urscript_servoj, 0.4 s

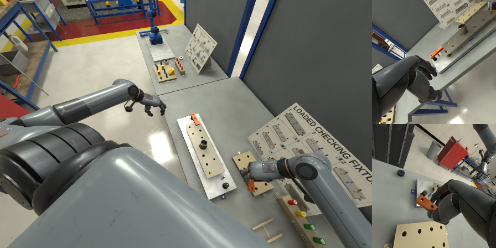R joints 11 52 -35 125 81 -79 -64, 359 -125 134, 0 -1 -100, -40 92 0, 18, tips 17 30 123, 25 65 124, 6 64 123, -13 42 57. L joints -32 67 11 116 87 -49 -40, 398 427 145, 0 1 -100, -76 65 0, 40, tips 17 -19 123, 26 -75 124, 6 -75 124, -13 -40 67. Torso joints 837. Base. Camera 109 39 729, 46 31 -83, 56 -83 0
servoj([0.1946, 0.9096, -0.6191, 2.1844, 1.4116, -1.3705, -1.1094]) # right
rq_move(207) # right
set_thumb([0.017, 0.030, 0.123]) # right
set_index([0.025, 0.065, 0.124]) # right
set_middle([0.006, 0.064, 0.123]) # right
set_ring([-0.013, 0.042, 0.057]) # right
servoj([-0.5512, 1.1649, 0.1849, 2.0290, 1.5208, -0.8536, -0.6914]) # left
rq_move(150) # left
set_thumb([0.017, -0.019, 0.123]) # left
set_index([0.026, -0.075, 0.124]) # left
set_middle([0.006, -0.075, 0.124]) # left
set_ring([-0.013, -0.040, 0.067]) # left
set_torso([0.837])
set_base([0.000, 0.000, 0.0000])

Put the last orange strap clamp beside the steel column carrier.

servoj([0.4197, 0.7110, -0.8443, 2.0712, 1.4232, -1.5676, -1.3124]) # right
rq_move(246) # right
set_thumb([0.019, 0.057, 0.112]) # right
set_index([0.024, 0.050, 0.119]) # right
set_middle([0.006, 0.051, 0.118]) # right
set_ring([-0.013, 0.043, 0.056]) # right
servoj([-0.5511, 1.1644, 0.1854, 2.0282, 1.5227, -0.8542, -0.6928]) # left
rq_move(149) # left
set_index([0.026, -0.076, 0.124]) # left
